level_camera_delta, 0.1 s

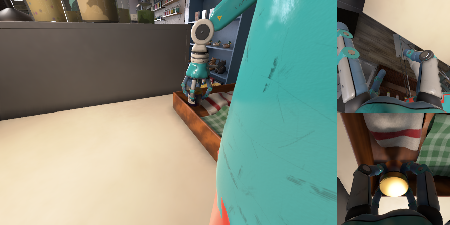R 106 217 483, 0 100 0, -42 0 -91, 48, tips 0 -29 123, 30 0 123, 0 32 123, -31 0 123. L -338 67 -124, 1 100 1, -10 -1 100, 58, tips 0 35 123, 97 0 108, 0 -36 123, -96 0 108. Base. Head -59 31. Camera 294, 0 52 85, 100 0 0

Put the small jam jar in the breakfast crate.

R500512499500500500485t500515494i481500493m498479493r521500492 L500500500t500500500i499500500m500500500r501500500 B500500500
